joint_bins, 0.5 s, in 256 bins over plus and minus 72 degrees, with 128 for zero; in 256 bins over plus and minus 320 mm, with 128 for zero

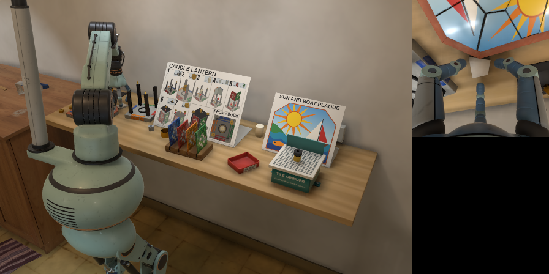R joints -32 56 63 -5 54 -5, 530 348 33, 0 0 -100, 77 64 0, 59, tips 0 -38 147, 33 19 146, -32 19 146. Torso joints 285. Base. Camera -868 -815 848, 78 38 -51, 43 -90 -2

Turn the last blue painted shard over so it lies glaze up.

128 131 127 128 126 127 56 128 133 128 124 126 128 132 126 128 128 128 128 128
